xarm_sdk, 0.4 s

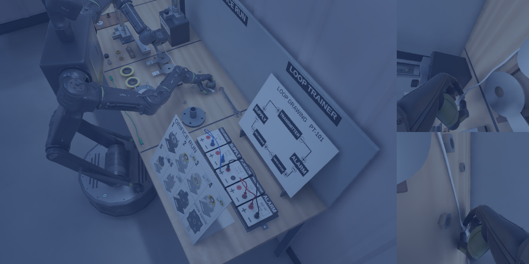R 609 76 0, 53 -50 -68, 72 69 6, 2, tips 16 35 105, 19 59 106, 7 44 67, -9 40 60, -21 40 54. L 351 430 50, -23 50 -84, -87 -48 -5, 2, tips 16 -35 105, 19 -58 106, 7 -45 62, -11 -43 55, -22 -42 51. Base. Camera 412 -1055 1294, 6 56 -82, 99 -11 -1
right.set_servo_cartesian([609.4, 76.4, 0.5, 174.9, 46.9, 129.9])
right.set_gripper_position(13)
right.move_thumb(15.5, 35.1, 105.1)
right.move_index(18.8, 59.5, 105.8)
right.move_middle(6.6, 43.7, 66.9)
right.move_ring(-9.5, 40.0, 59.6)
right.move_little(-21.2, 39.7, 54.1)
left.set_servo_cartesian([351.0, 429.9, 50.3, -176.3, 33.1, -58.9])
left.set_gripper_position(16)
left.move_thumb(16.3, -34.7, 105.3)
left.move_index(19.2, -58.1, 106.4)
left.move_middle(6.6, -44.9, 62.2)
left.move_ring(-10.5, -43.3, 55.4)
left.move_little(-22.1, -42.4, 50.5)
base.move(0.0, 0.0, 0.0)

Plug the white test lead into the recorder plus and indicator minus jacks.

right.set_servo_cartesian([608.7, 74.8, -3.2, 175.3, 46.8, 130.1])
right.set_gripper_position(0)
right.move_thumb(19.3, 50.6, 96.7)
right.move_index(21.4, 43.4, 97.9)
right.move_middle(6.6, 43.7, 64.0)
right.move_ring(-9.9, 41.4, 56.9)
right.move_little(-21.3, 41.1, 51.2)
left.set_servo_cartesian([351.8, 429.8, 51.0, -176.3, 33.1, -58.9])
left.set_gripper_position(0)
left.move_thumb(16.3, -39.7, 102.8)
left.move_index(20.2, -51.8, 102.7)
left.move_middle(6.6, -44.9, 62.1)
left.move_ring(-10.4, -43.3, 55.1)
left.move_little(-21.5, -42.1, 50.7)
base.move(0.1, -0.1, 0.0)
